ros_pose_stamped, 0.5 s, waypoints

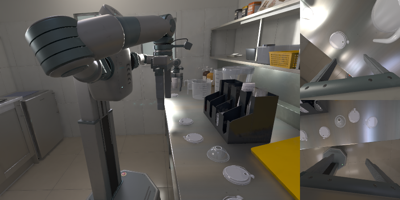R 424 -305 304, 0 0 -100, 0 -100 0, 128. L 326 693 101, -8 3 -100, 90 -43 -9, 110. Base. Camera 543 -890 494, -28 91 -30, 96 27 -6
right_pose: {position: {x: 0.4235, y: -0.3050, z: 0.3038}, orientation: {x: -1.000, y: 0.000, z: 0.001, w: 0.000}}
right_gripper: {position: 0.1280}
left_pose: {position: {x: 0.3258, y: 0.6931, z: 0.1008}, orientation: {x: -0.845, y: -0.534, z: 0.028, w: 0.034}}
left_gripper: {position: 0.1097}
base: {forward: 0.0000, left: 0.0000, turn_left: 0.000}

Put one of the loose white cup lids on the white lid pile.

right_pose: {position: {x: 0.4234, y: -0.3047, z: 0.3039}, orientation: {x: -1.000, y: 0.000, z: 0.001, w: 0.000}}
left_pose: {position: {x: 0.3106, y: 0.7947, z: 0.0812}, orientation: {x: -0.670, y: -0.741, z: 0.031, w: 0.030}}
base: {forward: -0.0001, left: 0.0000, turn_left: -0.001}
